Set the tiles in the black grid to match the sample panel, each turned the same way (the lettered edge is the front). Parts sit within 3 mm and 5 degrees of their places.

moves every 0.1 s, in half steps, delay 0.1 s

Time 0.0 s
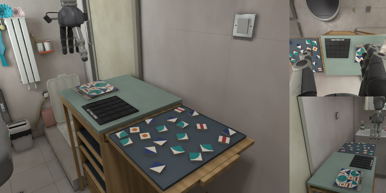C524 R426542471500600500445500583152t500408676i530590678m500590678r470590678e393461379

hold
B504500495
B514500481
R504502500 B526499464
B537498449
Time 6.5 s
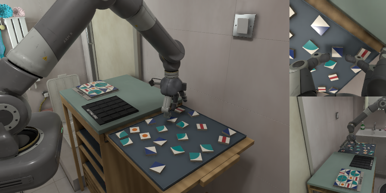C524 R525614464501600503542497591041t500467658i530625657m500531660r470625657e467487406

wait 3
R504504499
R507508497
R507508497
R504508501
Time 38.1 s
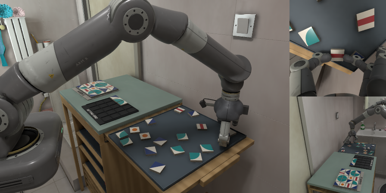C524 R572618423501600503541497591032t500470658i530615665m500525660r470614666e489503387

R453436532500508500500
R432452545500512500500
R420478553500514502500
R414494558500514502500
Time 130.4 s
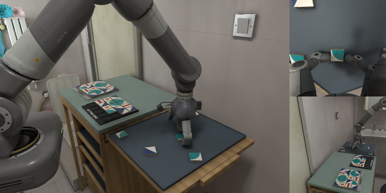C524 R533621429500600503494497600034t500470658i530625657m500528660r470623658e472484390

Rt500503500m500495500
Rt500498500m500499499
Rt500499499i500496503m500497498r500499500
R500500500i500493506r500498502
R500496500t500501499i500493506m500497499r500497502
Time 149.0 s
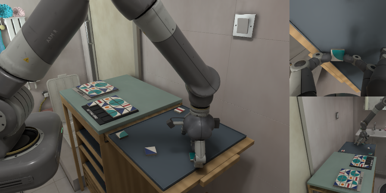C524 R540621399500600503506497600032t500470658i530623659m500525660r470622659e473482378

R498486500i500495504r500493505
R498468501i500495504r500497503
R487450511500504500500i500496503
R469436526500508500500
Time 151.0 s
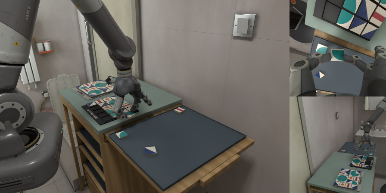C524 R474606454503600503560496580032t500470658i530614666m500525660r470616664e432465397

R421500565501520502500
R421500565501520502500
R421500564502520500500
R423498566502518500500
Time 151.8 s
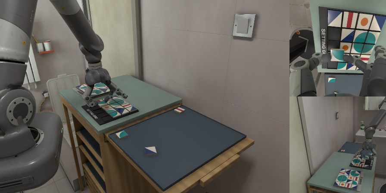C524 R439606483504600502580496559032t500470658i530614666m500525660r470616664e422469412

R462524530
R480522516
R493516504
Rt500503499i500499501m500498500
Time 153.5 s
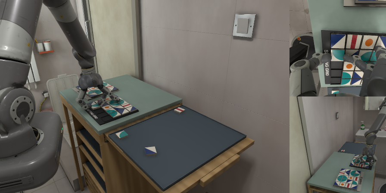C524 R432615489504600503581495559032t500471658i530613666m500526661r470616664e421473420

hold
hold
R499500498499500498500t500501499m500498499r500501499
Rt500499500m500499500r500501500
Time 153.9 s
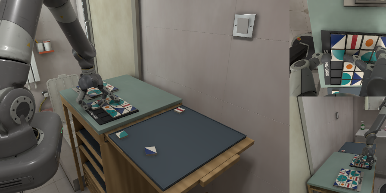C524 R432615489504600503581495559032t500471658i530613666m500526661r470616665e420473420

R498500500500500500500t500498500m500502500
R502498500t500497500m500503500r500501499
R506482499t500496500i500501500m500506500
R516464500t500497500i500506496r500505497
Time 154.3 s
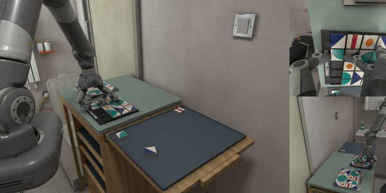C524 R432613489504600503581495559037t500468658i530613665m500528661r470616664e420473419

R546460498i500508494m500503499r500506495
R577466498500498500500i500508494r500506495
R597480498i500506495
R603492498500496502500i500504497r500504496
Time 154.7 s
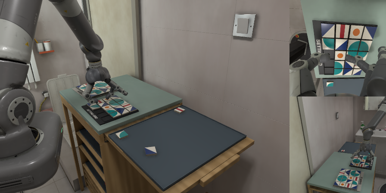C524 R447606488504600503580495560042t500466658i530622659m500531660r470622659e426471415

R603500498i500502498
R603500498498496500500r500502498
R603500498t500501500r500505496e538518511
R604500496500496500500e541520510
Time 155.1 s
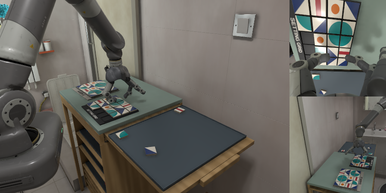C524 R470606488503600502578496562042t500466658i530624657m500531660r470622659e436475417

R604500496r500503497
R606500496500498500500
R603500498500496500500
R603500500500496498500
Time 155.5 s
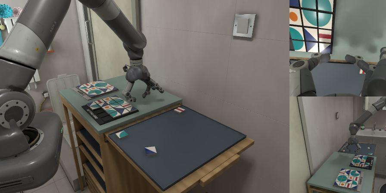C524 R494606487502600502576497564041t500467658i530624657m500531660r470625657e447481418

R603500498500496498500
R603500498500496500500
R603500498
R603502498500498498500
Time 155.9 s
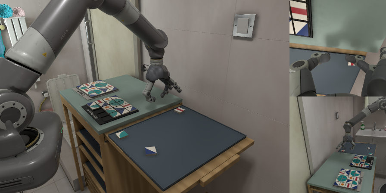C524 R517606487502600501575498567041t500467658i530624657m500531660r470625657e459490420

R599514497500496498500
R591528497
R564544499502498500500
R537552501
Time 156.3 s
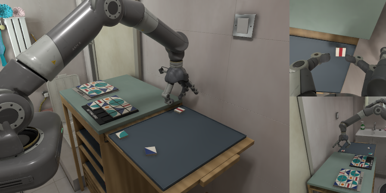C524 R536612486501600501573498568041t500467658i530624657m500531660r470625657e470503422

R515544499
R504528501
R500512500
R500504500500500498500
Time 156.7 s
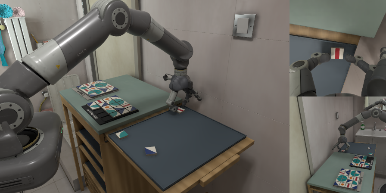C524 R538619486502600502573497568041t500467658i530624657m500531660r470625657e472507423

hold
hold
R500504500
R500510500
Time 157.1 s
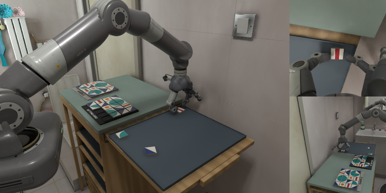C524 R538619486503600502573497568041t500467658i530624657m500531660r470624657e472507424

R500512500
R500510500
hold
hold
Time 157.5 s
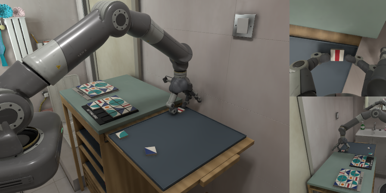C524 R538621486502600502573497568041t500467658i530624657m500531660r470624657e473508424

R500500500
hold
Rt500505500m500496500
Rm500495500
Rt500505500m500495500
R500502500m500495500
Rt500503500m500495500
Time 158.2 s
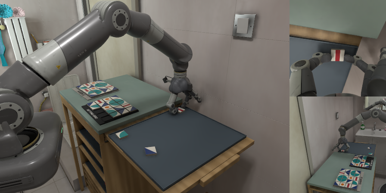C524 R538621486503600502573497568032t500471658i530624657m500527660r470624657e473508424

Rt500499499i500499501m500498499r500499501
R500500498i500496504r500495504
R500498498i500495505r500493506
R500492500t500502499i500493506m500497499r500492506
R498474501i500496503r500494505
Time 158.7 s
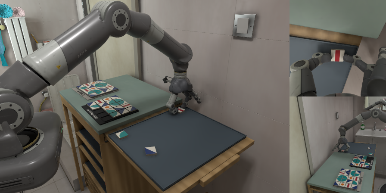C524 R538621486502600502573497568032t500470657i530621660m500526660r470619662e473508424

R490456500r500496503
R468438497500502500500i500498502r500497502
R444434495t500502500i500496503
R417452495500504500500i500497502
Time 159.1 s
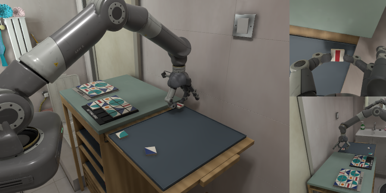C524 R533611486503600502574496568032t500471658i530617664m500526660r470613666e466497421

R399478492i500500499
R393494493498504500500i500499500
R393498493498504500500
R393500493500504502500
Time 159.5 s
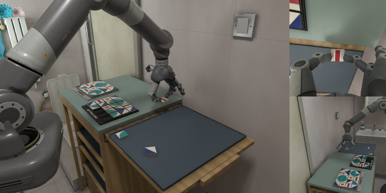C524 R511606485504600502576495565032t500471658i530614665m500526660r470613666e453484418

R393500491500504502500
R393500491500504500500
R393498493500504500500
R393498493500504502500
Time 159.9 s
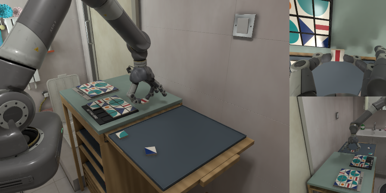C524 R487606483504600503578495563032t500471658i530613665m500526660r470613666e441476414

R395500494500504502500
R395500494500504500500
R393500491500504500500
R395500492500504502500
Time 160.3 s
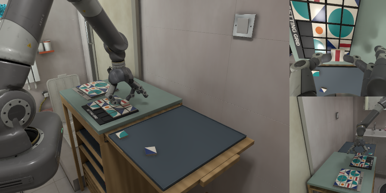C524 R463606481505600503580494560032t500471658i530613666m500526660r470613666e430470411

R399504492500504502500
R413512494
R431520496
R459524499
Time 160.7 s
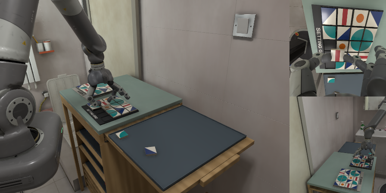C524 R442608480504600503581495558032t500471658i530613666m500526660r470613666e422468411

R482524498
R494514499
R498502500500500500500
R500498500
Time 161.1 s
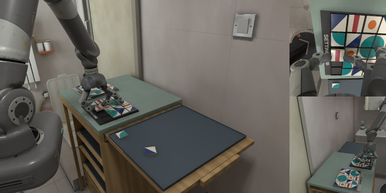C524 R438612480504600503581495558032t500471658i530613666m500526660r470613666e422469413

hold
hold
R500506500
R498512500
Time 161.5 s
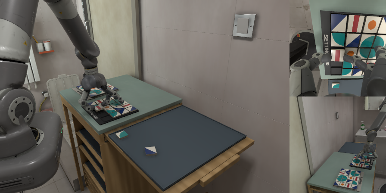C524 R438612480504600503581495558032t500471658i530613666m500526660r470613666e422470413

R498512500
R500510500
R500506500
R500502500
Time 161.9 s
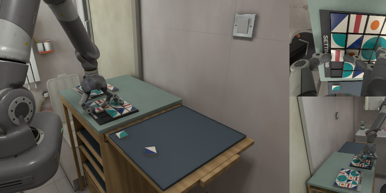C524 R438615480504600503581495558032t500471658i530613666m500526660r470613666e422471415

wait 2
R500500500t500501500m500499500
R500502500t500501500m500499500
Rt500498500m500502500
R500498498t500497500m500503500
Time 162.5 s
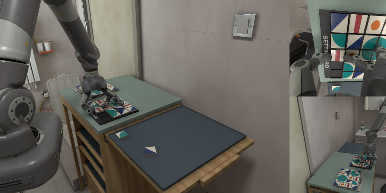C524 R438615480504600503581495558032t500471658i530613666m500526660r470613666e422471415

R503482495t500495500m500505500
R509466488t500497500i500503498r500503498
R524460467i500507495r500507495
R542464444500502502500i500509494r500509493
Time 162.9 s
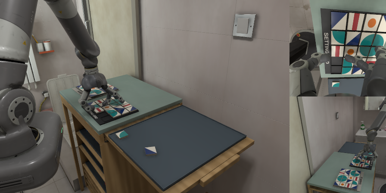C524 R441609476504600503581495558040t500467658i530616664m500531660r470616664e422467409

R552478430i500507494r500507494
R557492423498502501500i500504496r500505496
R558498421i500503498
R560500422498504500500r500502499
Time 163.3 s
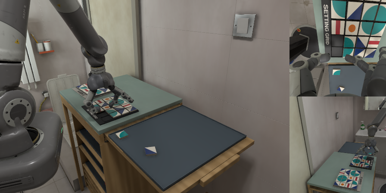C524 R453606460503600503582496557041t500467658i530624658m500531660r470624657e424463397

R560502420
R557504423500502502500
R554516427498502501500r500501499
R549532433498504500500
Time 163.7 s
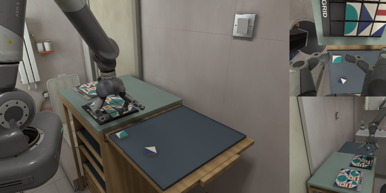C524 R466608442502600502583497556041t500467658i530625657m500531660r470623658e427462391

R533546456
R519550474
R509540488
R503526497
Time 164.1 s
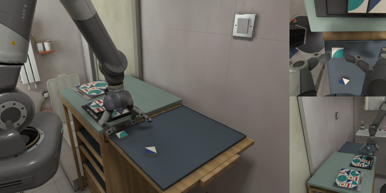C524 R471618435502600502584497555041t500467658i530624657m500531660r470623658e434465395

R500512500
R500502500500500500500
hold
hold
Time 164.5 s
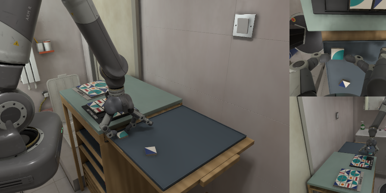C524 R471619435502600502584497555041t500467658i530624657m500531660r470623658e435465396

R500506500
R500510500
R500510500
R498510500
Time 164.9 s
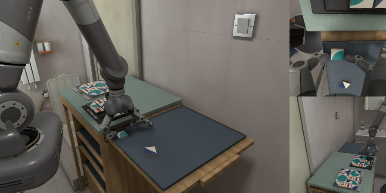C524 R471621435502600502584497555041t500467658i530624657m500531660r470623658e436466397

hold
hold
hold
Rt500505500m500495500
Rt500506500
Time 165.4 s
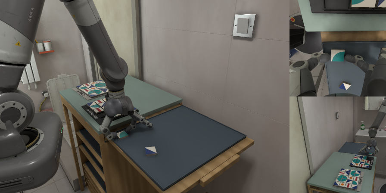C524 R471622435503600502584497555039t500467658i530624657m500530660r470623658e436466398

Rm500495500
Rt500504500m500495500
Rt500498500m500499500
Rt500499499i500498502m500497498r500499500
Ri500495504r500498502
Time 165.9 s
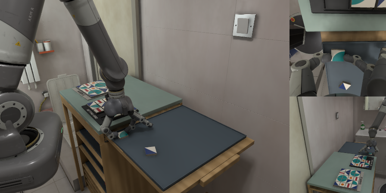C524 R471621435503600502584497555032t500470658i530624657m500526660r470622659e436466398

R500498500t500502499m500496499r500497502
R500492500i500496503m500497499r500499501
R500478502i500494504
R497462505i500494504r500501499
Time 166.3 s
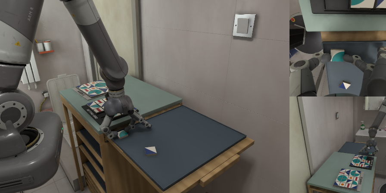C524 R471619435503600502584497555032t500470658i530618662m500525660r470617663e435465396

R485444519500498500500t500502499
R473438535
R460452554500498500500i500499501r500498501
R448474570500496500500
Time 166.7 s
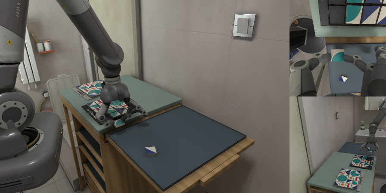C524 R465607443503600502583496556032t500470658i530614665m500525660r470617663e427462391

R443490577500496498500r500497502
R443498577r500497502
R443502577500498500500
R448506572502496500500
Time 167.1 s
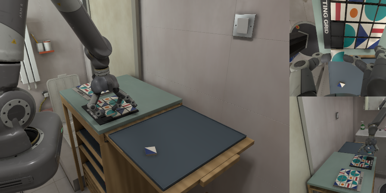C524 R453606460504600502582496557032t500470658i530613666m500525660r470614666e424463398

R457514560e490514541
R467520544
R480522524
R491520510
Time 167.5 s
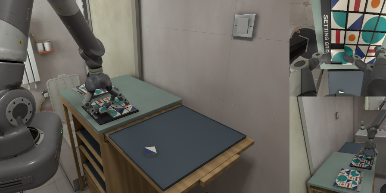C524 R445610470504600502581495558032t500470658i530613666m500525660r470613666e423467407

R498512501
hold
hold
hold
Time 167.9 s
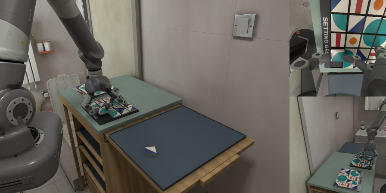C524 R445612471504600503581495558032t500470658i530613666m500525660r470613666e423467408

hold
R500506502
R500512502
R500512500
R500510500
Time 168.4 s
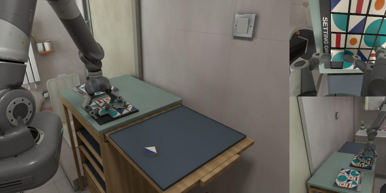C524 R445614471504600503581495558032t500470658i530613666m500525660r470613666e424468409

R500506500
hold
hold
R500500498m500498499
R500502498t500501500m500499500
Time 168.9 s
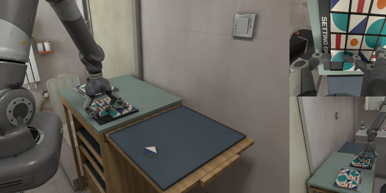C524 R445615471504600503581495558032t500470658i530613666m500525660r470613666e424468410

Rt500499500m500501500
R500496498t500497500m500502500
R503480495t500496500m500504500
R511464486i500503498m500505500r500503498
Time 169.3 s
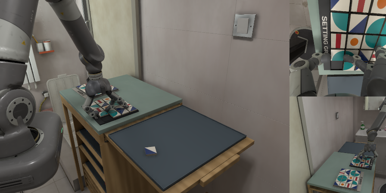C524 R445613470504600503581495559036t500468658i530613666m500527660r470613666e424468408

R531460464498506500500i500507495r500507495
R553466443498512500500i500509494r500509493
R564480429500516502500i500507494r500507494
R570492422500518502500i500504496r500505496
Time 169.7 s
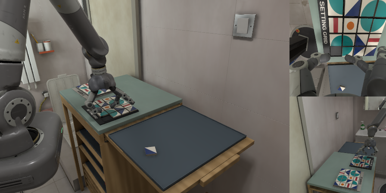C524 R455606459504600503585495552041t500466658i530622659m500531660r470621660e424463398

R570500422498518501500i500503497
R567500424498518500500t500501500i500503497
R568500422498518500500i500503497
R570500422500518500500i500503497
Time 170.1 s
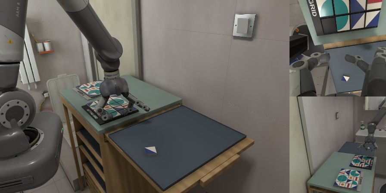C524 R471606441504600502592496539041t500467658i530619662m500531660r470624657e427462391

R570500422500518500500i500503497r500500499
R570500422498518500500i500507494
R568500422498518500500i500507494r500501499
R568502422498518501500i500507493
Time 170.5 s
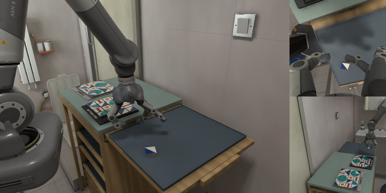C524 R486606424503600502596496526041t500467658i530622660m500531660r470624657e431462387

R567514425498518501500i500503497
R563528433498516500500i500502498
R545544451499510498500i500503498
R525552471i500504496
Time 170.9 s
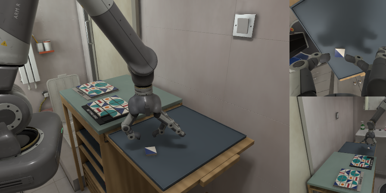C524 R499612409502600500599498515041t500467658i530623659m500531660r470625657e441465387

R511544488i500502498
R503528497
R498512500
hold
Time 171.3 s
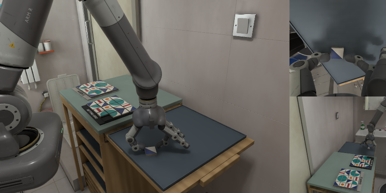C524 R501619408503600500599497515041t500467658i530625657m500531660r470625657e447468390

hold
R500500500
R500502500
R500506500
R500510500
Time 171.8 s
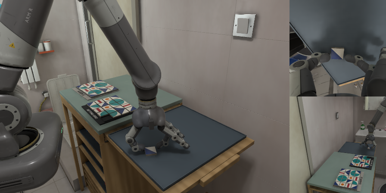C524 R501620408503600500599497515041t500467658i530625657m500531660r470625657e447468390

R500510502
R500508500
R500504500
R500502500
